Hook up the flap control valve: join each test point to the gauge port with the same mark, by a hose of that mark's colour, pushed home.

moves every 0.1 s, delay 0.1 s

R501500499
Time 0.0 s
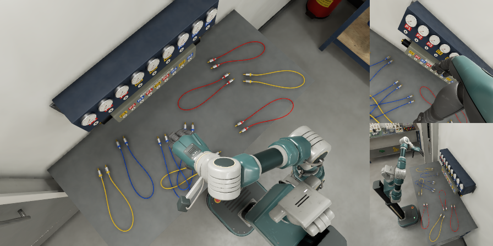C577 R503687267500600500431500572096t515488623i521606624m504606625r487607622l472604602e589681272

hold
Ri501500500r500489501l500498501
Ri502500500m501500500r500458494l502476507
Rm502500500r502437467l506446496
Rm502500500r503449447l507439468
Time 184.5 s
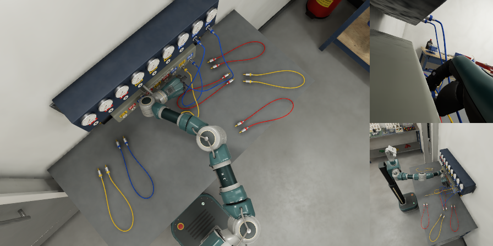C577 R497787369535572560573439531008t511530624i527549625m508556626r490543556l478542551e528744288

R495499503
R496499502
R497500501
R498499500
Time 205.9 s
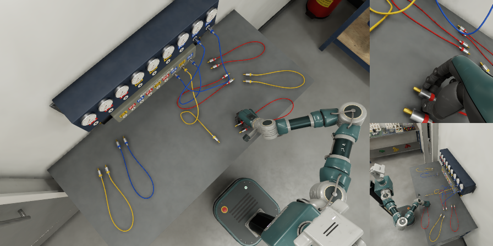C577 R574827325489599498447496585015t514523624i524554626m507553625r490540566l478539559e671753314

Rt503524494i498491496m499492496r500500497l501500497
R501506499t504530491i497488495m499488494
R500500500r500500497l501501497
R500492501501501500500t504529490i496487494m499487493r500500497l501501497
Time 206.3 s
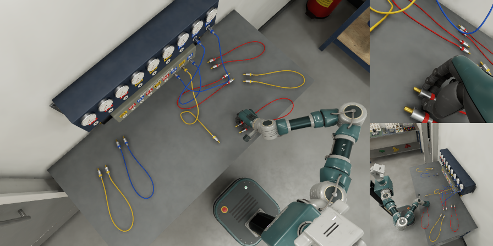C577 R574827325489599498447496585010t514526624i524551625m506552624r490540563l479539557e672753314

R500479502t503529490
R502466503502503501500t503528490r500500497l500500498e508487497
R505458507505512503500r500501497l500500498
R506456511508523504500t502521494i498490496m496490495l500500498
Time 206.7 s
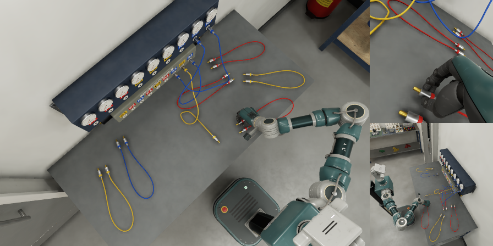C577 R575820326489599499449495586010t514527624i523552625m509552625r490540560l479540554e673751313

R506460513510529504500t502522493r500501498l500501498
R505465513511530503500t502525492i498489495m497488494r500501498
R504470514512530502500t503527491i497487494m500487493
R504472513512531501500t503528490i497486494r499501499l500501499
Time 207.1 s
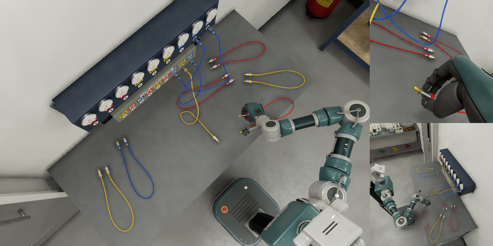C577 R577805332486598515482482597010t514527624i523552625m504552625r490541557l479540552e670748315

R503474514512531500500t503529490r499501499
R503475514512530499500e458492511
R501478513510527497500e459483509
R500480512509524497500e460462505
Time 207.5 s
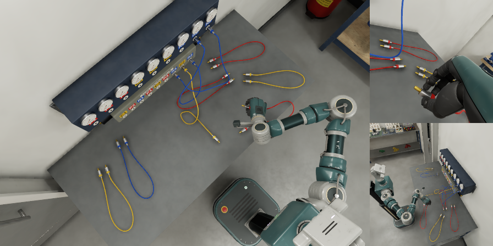C577 R579793340497593537526465590010t514527624i523552625m502551624r490542556l478541551e651744320

R500481514508523496500t501528490r500501500e457445499
R501476519509526495500t501527491i498487494e450434491
R501473524509528494500t501529490i497486494m503487493e448442486
R498473529508525494500m503487492e455461486
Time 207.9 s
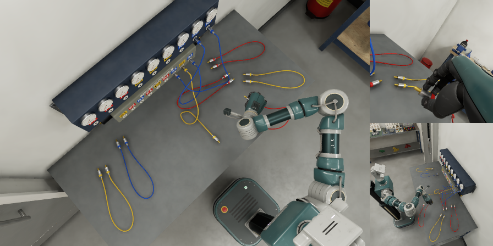C577 R580784348517588545552453572010t514526624i524551625m502551625r490543556l478542551e632721318

R496479531505519496500i497487494m502487492e465480490
R493489527503510498500t501528490m498488493
R493497520t500522493i499491496m499491495r500500499
R495501509t502523493m501489494
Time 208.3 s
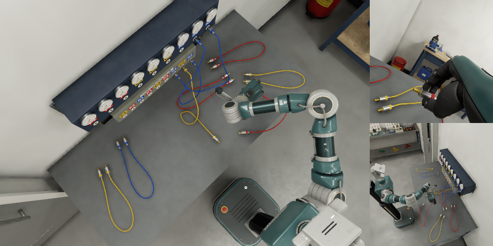C577 R579777360531584545564446555009t512527624i525550625m503552625r490543556l478542551e622716315

Rt503521494i497493497
R499499498m499489494
hold
hold
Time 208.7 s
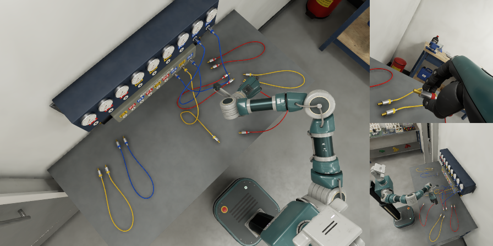C577 R578778361531583546564446555010t511527624i524551625m507553625r490543556l478541551e622717315

hold
R500500498
Rt504521494
hold
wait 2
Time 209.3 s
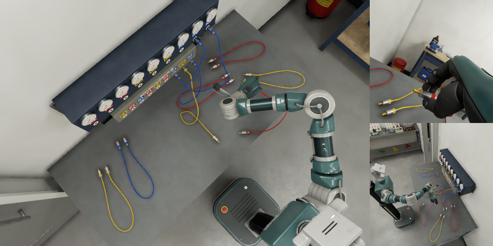C577 R578778361531583546563446555010t512527624i524551625m506553625r490543556l478541551e622717315

B501502500
Rt505521494 B504507500
B509517500
B514529500
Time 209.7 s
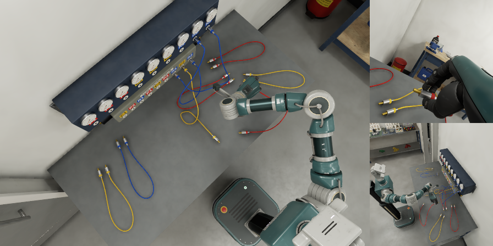C577 R577778361531583546564446555010t513527624i524551625m506553625r490543556l478541551e621717315

B520541500
R497499497 B524550500
B528557500
B530561501
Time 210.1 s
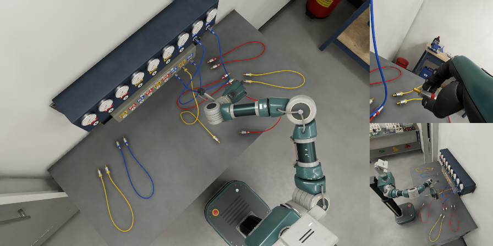C577 R558778355531583546563446555010t513527624i524552625m506553625r490543556l478541551e605717310

B532563500
B531563500
B530561500
R501499498 B528557500
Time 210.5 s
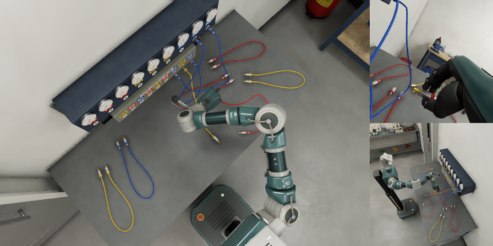C577 R531778347531583546563446555010t513527624i524552625m506553625r490543556l478541551e578717302

B525550500
B521542500
Rt504521494m499488493 B516532500
B510521500
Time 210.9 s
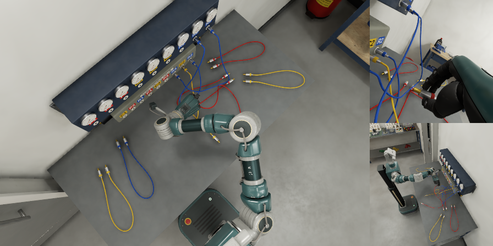C577 R510778340531583546563446555010t513527624i524552625m507553625r490543556l478541551e557717295

B504509500
hold
hold
hold
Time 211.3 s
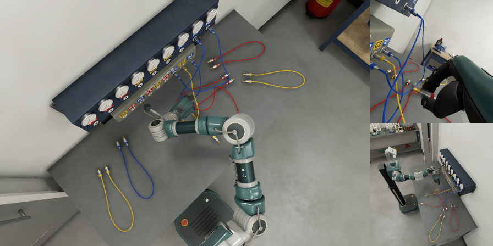C577 R507778339531583546563446555010t515527624i524552625m509552625r490543556l478541551e551717293

hold
hold
hold
hold
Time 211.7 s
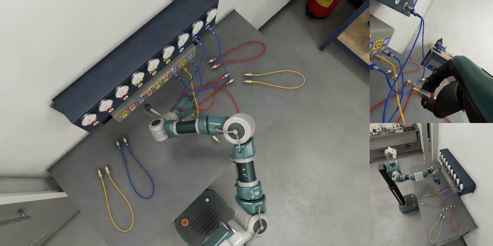C577 R507778339531583546563446556010t515527624i524552625m509552625r490543556l478541551e551717293

hold
R496507504
R490516509
R484522515
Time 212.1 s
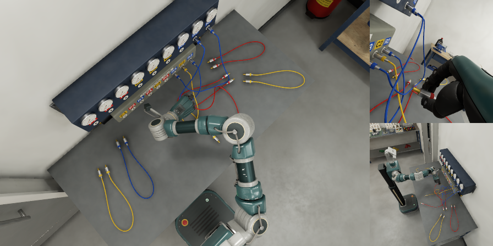C577 R506780340531583546563446556010t515527624i524552625m509552625r490543556l478541551e550717293

R481520519
R483515517500500500500
R487510513t504524492m496487492
R493504506500500500500t505527491i497490496m496486492
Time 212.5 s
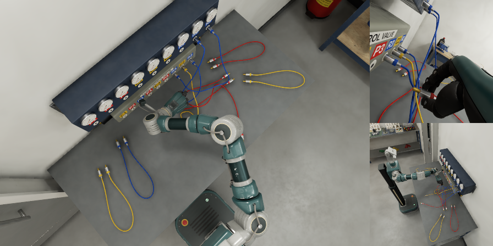C577 R499787348531584545563446556010t515527624i524552625m509552625r490543556l478541551e541724293

hold
Rt504527491
R500499498t503526491
hold
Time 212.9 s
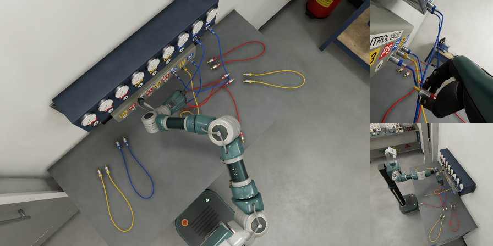C577 R498788349531584545563446556010t516527624i524553626m506552625r490543556l478541551e539725293

R497498502501498500500
R493497508502495499500
R488496514502492499500
R484496518502492499500t501526491
R482496519502494499500
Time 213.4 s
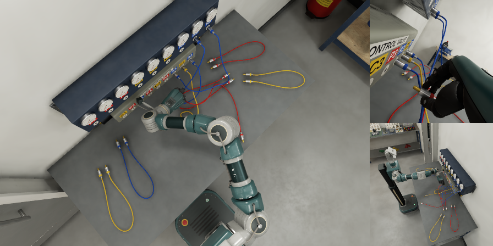C577 R495788352529582548559445558010t516527624i524553626m506552625r490543556l478541551e538726293

R483497518t501527491i497488495e486516499
R485498514t502529489i497487494m499485491e488519500
R490499511e490514499
R493498507i496488495m499485491
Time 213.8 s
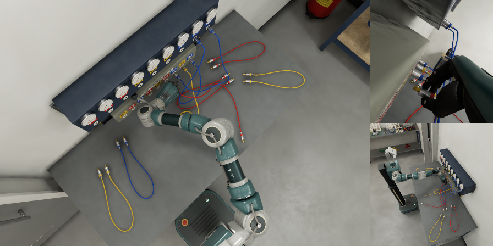C577 R488787360528581551556443561010t515527624i525552626m506552625r490543556l478541551e533730292

R494499504
R495499503
R496499502
R498499501
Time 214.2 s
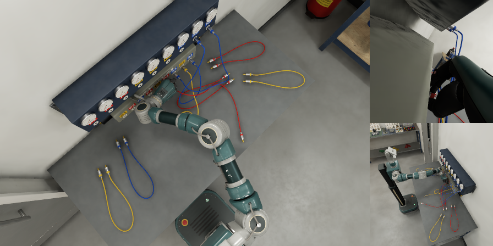C577 R486787363528581551556443560010t515528624i523553626m506552625r490543556l478541551e530732291

hold
hold
Rt502528490
hold
Rt503533487i497485493m498483489
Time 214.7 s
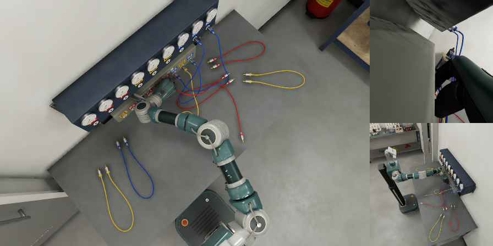C577 R485787364528581551556443560009t515528624i523553626m506552625r490543556l478541551e530732291

R497500498t504539482i496482491m498480486
R495500498t504540481
R493501499
R493501500i496482491
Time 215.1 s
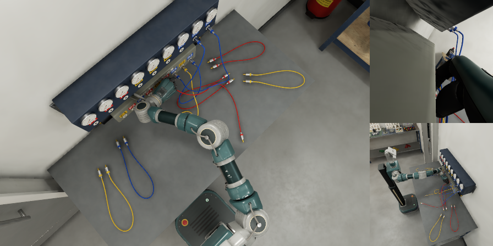C577 R485787364528581551556443560009t514528624i523552626m506552625r490543556l478541551e529733291

R493501501
R493501501
R494501501
R494501500
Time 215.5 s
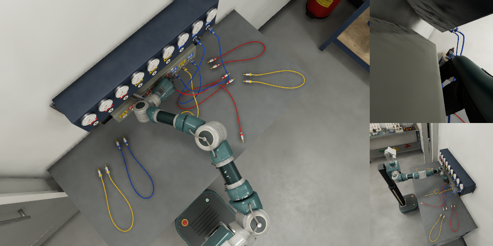C577 R484787364528581551556443560009t514529624i523553626m506552625r490543556l478541551e527734290

hold
hold
hold
R498500499t502521494i498490496m499488494
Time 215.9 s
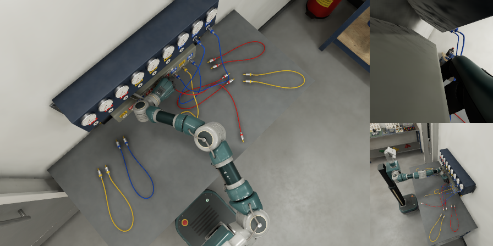C577 R484787365528581551556443560009t513529624i523553626m506552625r490543556l478541551e526735290

R500499500t501500500i500499500m500499500
R500499499t500499500i500501500m500501500
Rt500499500i500502500m499502500
Rt500499499i500502499m500502499
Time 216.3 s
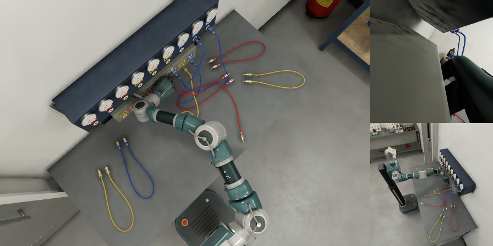C577 R483787365528581551556443560013t513527624i523555626m507554626r490543556l478541551e527734290

R502498497501499501500t500498499i499502499m500502499
R506499493505496505500t501494500i500512499m500512499r500499504l500499503
R511500489510492510500t501496501i500513500m500513500r500499503
R515501486514490518500t502500501i501509500m500509500r500498507l501498506
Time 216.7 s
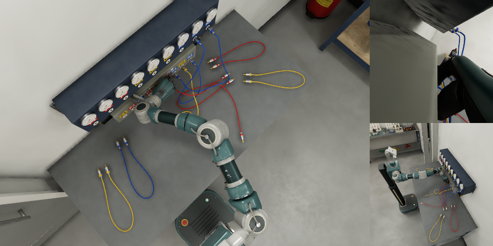C577 R484787364522580556556443560024t513523623i523562625m506562625r490542558l478541552e530732291

R515501486515490526500t501504500r500499504l501499503
R512502488512493533500t501504500i500499500
R509503491508496536500i500499500r500500502l500500502
R507502494504499537500r500500502
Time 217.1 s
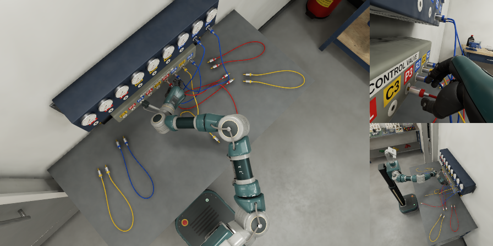C577 R489787360487570570569456558027t515526624i523568625m506568625r490541562l479539556e548729296

R506502496501501537500r500500502
R505502497499503537500r500500502l500500502
R504503498497503537500
R504503498495504536500
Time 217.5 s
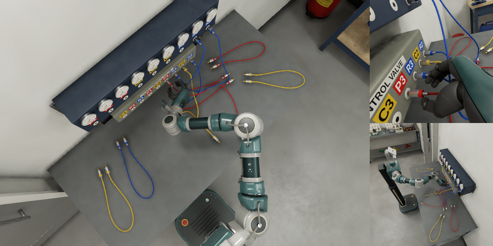C577 R490788359452552571583501556026t515526624i524567625m506568625r490541565l478539559e566734299

R503502498493504536500l501500501
R502502498492504536500
R502502498491504536500r500499501
R502503499491505536500
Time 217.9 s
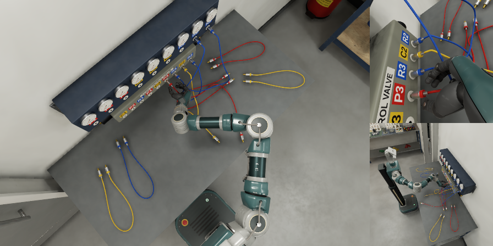C577 R490788358437534570577541549026t515526624i524567625m506568625r490541566l479539560e575738299

R501503498490505535500e524510496
R500503498489505535500
R500502498489504534500
R500502498490503529500
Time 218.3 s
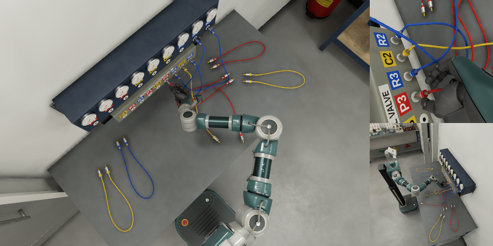C577 R490789358431512571550579535026t515526624i524567625m506568625r490540566l479539560e584743297

R500502498492502523500
R500501498495501513500
R500500499498501505500
Rr500501499
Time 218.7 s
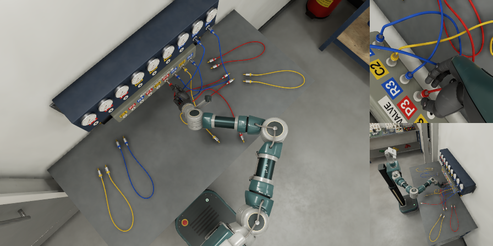C577 R490789358431500573527593525026t515526624i524567625m506568625r490540566l479539560e590747296

R499499498501500500500
hold
hold
hold
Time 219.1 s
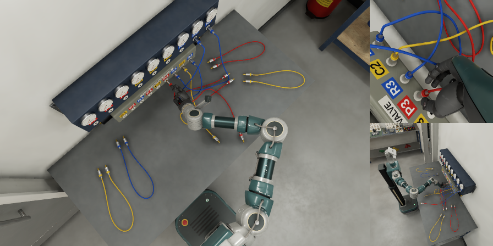C577 R490789358431500573527593526026t515526624i524567625m506568625r490541566l479539560e590747296

Rt501513500i498491500m497490501
hold
Rt501511500i498491500m498489500
Ri499493500m500494499
hold
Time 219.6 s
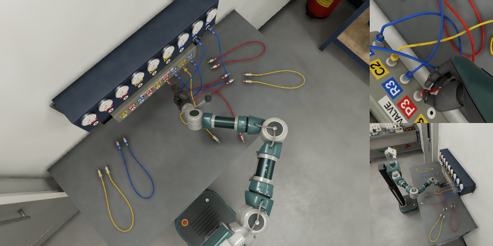C577 R490789358431500573527593526006t516538624i522559626m504558626r490541566l479539560e590747296

hold
hold
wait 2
R499498501
R497497502
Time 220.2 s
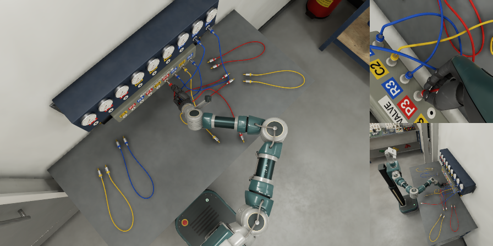C577 R490789358431500573527593526001t516539624i521554626m504555625r490541566l479539560e590747296

R496497504500500500500
R495497504m500499500
R495497504t499501500m500498500
R493496505m500499502
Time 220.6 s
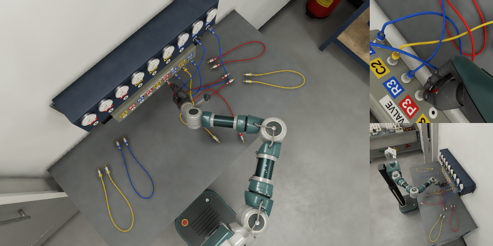C577 R489789360431500572527593526001t516538625i521554626m504553624r490541566l479539560e589747296

R492497507t498503500
R491496508t498505499m500502504
R489495510t497507499m500505505
R486494512t497510497m501507505e488495503
